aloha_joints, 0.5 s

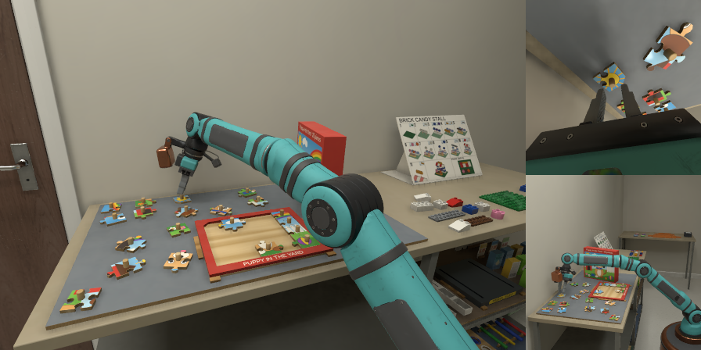R joints -39 43 42 18 82 -56, 820 703 55, -3 36 -93, -100 -8 0, 28. Camera -70 429 400, 95 0 -31, 0 -100 1
[-0.682, 0.753, 0.739, 0.306, 1.435, -0.980, 0.26]

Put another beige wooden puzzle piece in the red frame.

[-0.682, 0.748, 0.786, 0.309, 1.398, -0.997, 0.26]
